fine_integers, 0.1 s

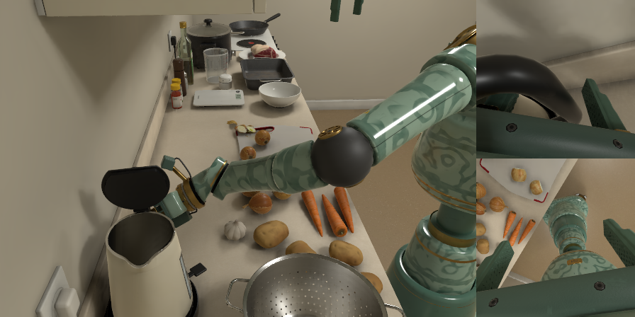R 411 15 465, 0 0 -100, 0 -100 0, 110. L 468 702 126, 51 73 -46, 52 -68 -51, 69. Camera -111 1002 676, 58 -62 -53, -73 -68 0
41086,1463,46489,-31415,-19,14,11000,46800,70181,12642,-21563,-3811,-9437,6870

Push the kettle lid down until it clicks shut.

41133,1499,46492,-31415,-20,12,11000,46323,69466,12981,-21615,-3810,-9369,6870
